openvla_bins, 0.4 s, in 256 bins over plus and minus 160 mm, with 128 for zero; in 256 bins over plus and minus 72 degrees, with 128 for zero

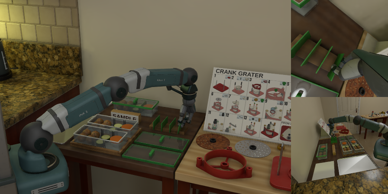R 171 133 1688, -29 95 -12, 49 26 83, 0, tips 36 52 116, 21 44 119, 5 40 64. Base. Camera 797, -1 -93 -38

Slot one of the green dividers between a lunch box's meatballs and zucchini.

122 92 114 128 128 128 0 130 128 128 128 128 128 128 128 128 128 128 128
